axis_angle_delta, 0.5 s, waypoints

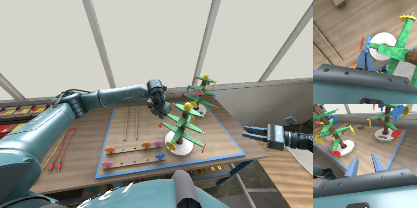R 515 -359 175, 43 80 -43, 88 -47 0, 40. L 506 73 201, 23 -11 -97, -41 -91 1, 3. Base. Camera 113 18 618, 75 16 -64, 21 -98 0

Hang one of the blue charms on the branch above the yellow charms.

right position: 0.0 0.0 0.0
left position: -0.9 -2.0 -0.5; rotation: 0.55 0.81 -0.19 0.3; gripper: 0.0
base: 0.0 0.0 0.0
